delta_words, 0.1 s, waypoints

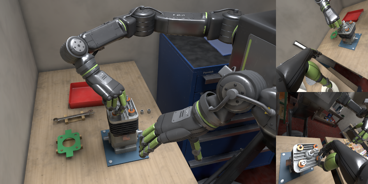R -77 502 621, 5 100 -2, 90 -5 -44, 15, tips 17 31 124, 24 61 126, 6 60 125, -10 42 56, -22 42 51. L 75 430 382, 0 100 0, 96 0 -28, 96, tips 15 12 123, 21 -106 124, 4 -106 125, -13 -107 122, -28 -104 102. Base. Camera 706, 0 57 82, 100 0 0

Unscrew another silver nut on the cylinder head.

R up 1 away 2 tipaway 2 cw 27 tipleft 2 open 1t500500500i500501500m501502500r500498508l501498506 L right 0 tipaway 0 B500500500
